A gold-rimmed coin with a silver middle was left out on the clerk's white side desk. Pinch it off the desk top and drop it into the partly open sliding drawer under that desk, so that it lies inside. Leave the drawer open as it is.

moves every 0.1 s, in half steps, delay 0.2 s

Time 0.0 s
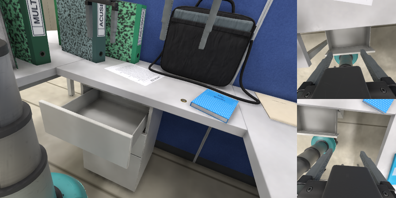C530 R525514343500600500594500465080e541425284 L466531391499600500594501465080e399475381

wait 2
R504500501
R509502503500502500500
R516504503501504498500
R520506505501506498500
R523508508501506498500e496522494
R526510511500506500500e496526494
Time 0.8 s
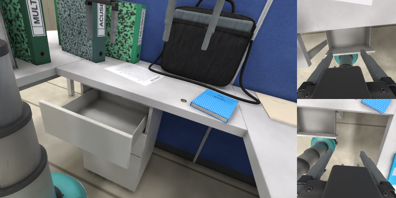C530 R527515343501600501593500463080e541425284 L466531391499600500594501465080e399475381

R525512513500506500500e496528501
R524514517500504500500e497528508
R522514521500504500500e497530508
R519514524e497532509
R515514529502502501500e497532520
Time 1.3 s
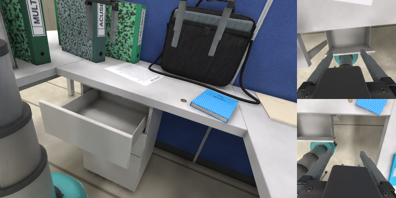C530 R534518347501600501591500459080e540432283 L466531391499600500594501465080e399475381

R514514533502500501500e498528523
R513512536499498502500e499528527
R510508538499496502500e499526534
R506506538500494500500e501518534
R504504536500494500500e501514534
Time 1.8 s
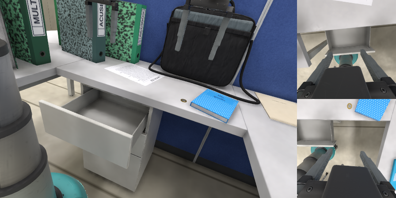C530 R538521355499600501591501458080e540441289 L466530391499600500594501465080e399475381

R507500534500496500500e501510532
R506498532499494497500e500508530
R503498527e500506525
R503498520501496498500e500502517
R502498513e502500513
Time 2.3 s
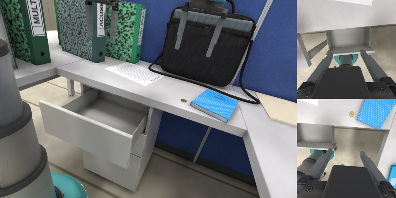C530 R539522365499600500593501463080e540445298 L466530391499600500594501465080e399475381

R502498507500498500500
hold
hold
hold
R500504500 L500504500
R500516500e499516502 L500516500e500514500
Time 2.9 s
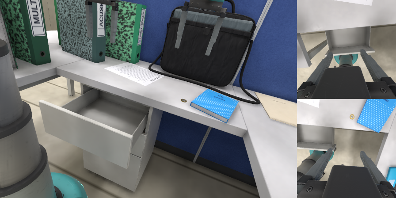C530 R540521367500600500594500465080e540445301 L466530391499600500594501465080e399475381

R500530500e500532500 L500532500e500532500
R500542500e500542500 L500544500e500542500
R500552500e499546502 L500550500e499544497
R500552500e499546504 L500550500e499544497
R500544500e499544502 L500544500e500542500
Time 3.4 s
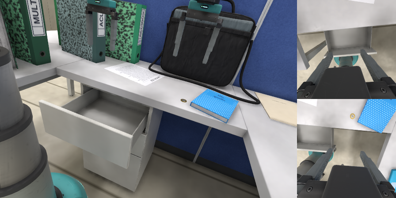C530 R540529367500600500594500465080e540451301 L466538391499600500594501465080e399481381

R500538500e500542500 L500540500e500542500
R500542500e500542500 L500542500e500542500
R500542500e500542500 L500542500e500542500
R500542500e500542500 L500540500e500542500
R500542500e500542500 L500542500e500542500
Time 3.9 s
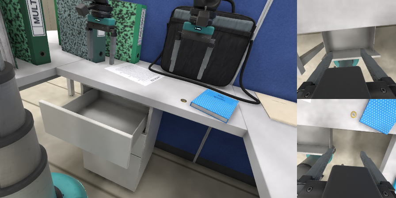C530 R540541367500600500594500465080e539463302 L466551391499600500594501465080e399493381

R500542500e500542500 L500542500e500542500
R500538500e500540500 L500538500e500540500
R500530500e503536499 L500530500e499538502
R500518500e503524499 L500518500e499528504
hold
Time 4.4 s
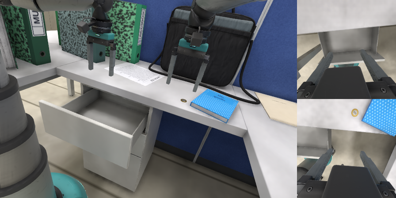C530 R540552367500600500594500465080e539474302 L466561391499600500594501465080e399504381

hold
hold
hold
hold
hold
hold
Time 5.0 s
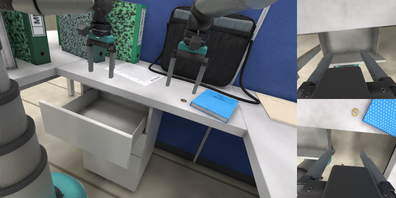C530 R540554367500600500594500465080e540477301 L466563391499600500594501465080e399507381

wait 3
R509506516500500500487 L493500514
R518514532500500500474 L487500531
R529522551 L481502548
R535526561501500498473 L475502559
R541532570 L470500568
R545538576 L470498572
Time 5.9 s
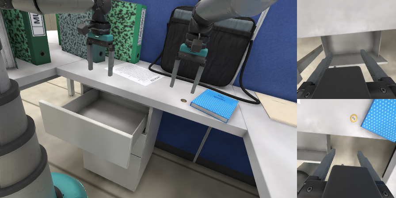C530 R544556374500600500594500465059e538482308 L463563397499600500594501465080e398506383

R540538567503500499500 L472500567
R530536553 L479500554
R520530533 L483500536
R512524519 L489500526
R506514508 L495500513
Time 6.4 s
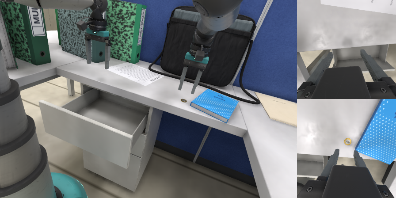C530 R554566391500600501594501465041e530488330 L456563414499600499594501465080e394502389

L499500504
hold
hold
R502504501
R501508498
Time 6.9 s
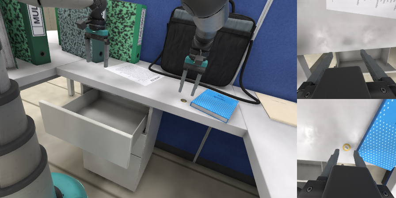C530 R555569393500600502594500465041e527489334 L455563418499600499594501465080e394501390

R500510500
R501512498
R501512498
R499512497
R500510500
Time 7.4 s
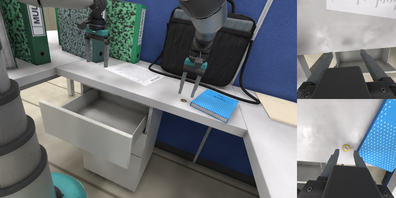C530 R556571393500600502594500465041e526489335 L455563418499600500594501465080e394501390

R500510500
R501512498
R501512498
R501512498
R501510503501502498500
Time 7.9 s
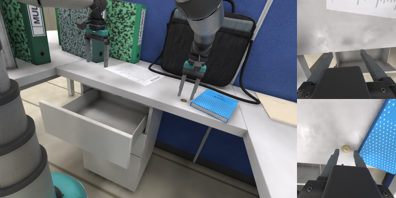C530 R556574393500600502594500465041e525490336 L455563418499600499594501465080e394501390

R501510504
R500510506
R502510507
R502510507
R502510505
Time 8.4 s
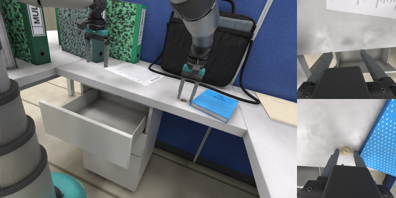C530 R556577393501600502593500464041e523491339 L455563418499600499594501465080e394501390

R501510504
R500500500
hold
hold
hold
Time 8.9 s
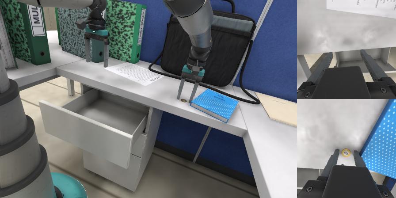C530 R556578394501600502593500464041e521490343 L455563418499600500594501465080e394501390

hold
hold
R500502500500500500497
R500504500500500500481
hold
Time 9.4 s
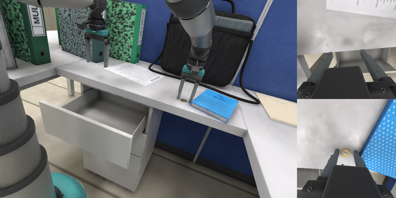C530 R556578394501600502593500464041e521490342 L455563418499600499594501465080e394501390

hold
hold
hold
R503504497498500499494
hold
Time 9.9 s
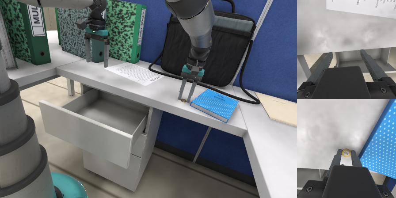C530 R556578394501600502593500464026e521490342 L455563418499600500594501465080e394501390

hold
hold
R501490498
R496476499
R482460504
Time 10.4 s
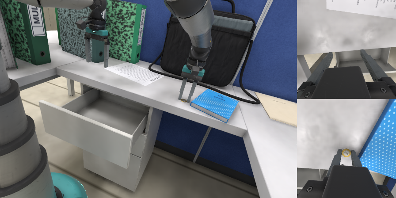C530 R556578394501600501593500464026e520490343 L455563418499600499594501465080e394501390

R462454506
R433464510
R409482512
R395492516
R392498517
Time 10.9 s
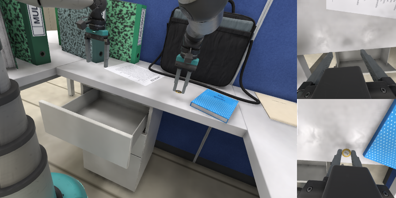C530 R545569396501600501593499464026e526491333 L455563418499600499594501465080e394501390

R391500514
R393500509
R397502491e487516500
R403502470
R414500444499498502500
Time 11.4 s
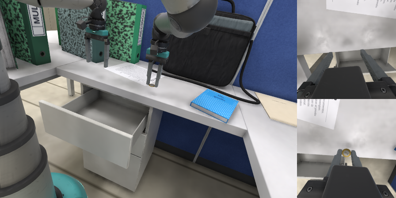C530 R516568399501600501593499464026e522496332 L455563418499600499594501465080e394501390

R426502427
R439518421497500501500
R446540424
R461568442
R475590462
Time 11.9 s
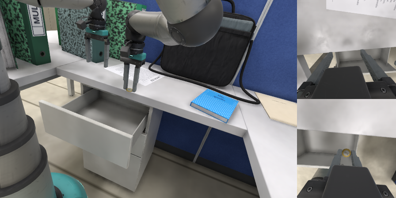C530 R495571382501600500594499465026e522501322 L455563418499600499594501465080e394501390

R487600483
R496604494
R501606498
R501606498
R500598500
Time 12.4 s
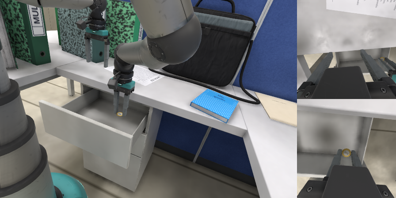C530 R490597375500600499594499465026e515509318 L455563418499600500594501465080e394501390

R500586500
R500572500
R500556500
R502538501
R502524501
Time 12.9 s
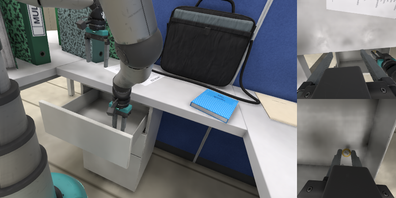C530 R490621375500600500594500465026e501515325 L455563418499600500594501465080e394501390

R500512500
hold
hold
hold
R503500499500500500516
hold
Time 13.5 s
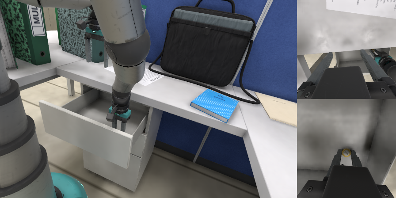C530 R490625375501600500594499465026e495516329 L455563418499600499594501465080e394501390

R500500500
hold
R497490501500500500510
R500472500
R503448499500500500511e550486473
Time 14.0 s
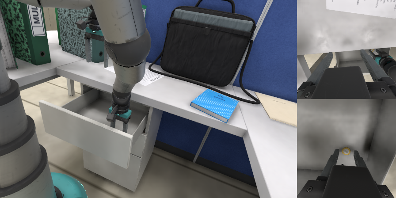C530 R491625375501600500594499465042e495516328 L455563418499600499594501465080e394501390

R502426501e562480469
R500408500500500500511
R500396500
R500390500499500502509
R501388503
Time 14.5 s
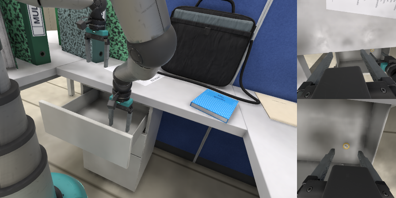C530 R491609375501600500594499465071e508513321 L455563418499600499594501465080e394501389

R502394501
R500402500498500499500
R499418502e528474506
R499436502
R502460501
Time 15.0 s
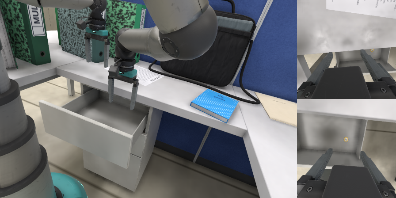C530 R491580375501600501594499465080e520505316 L455563418499600499594501465080e394501390

hold
hold
R499500502
hold
hold
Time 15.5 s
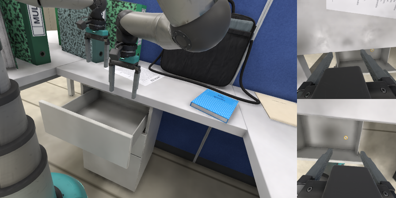C530 R491571375501600500594499465080e523502317 L455563418499600499594501465080e394501390

hold
hold
hold
hold
hold
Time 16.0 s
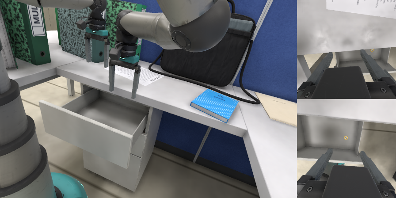C530 R491571375501600500594499465080e523502317 L455563418499600499594501465080e394501390

hold
hold
hold
hold
hold
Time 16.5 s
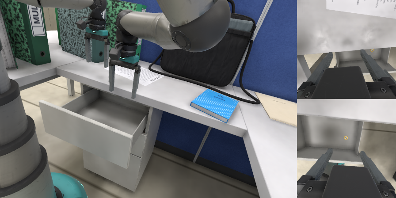C530 R491571375501600500594499465080e523502317 L455563418499600499594501465080e394501390

done
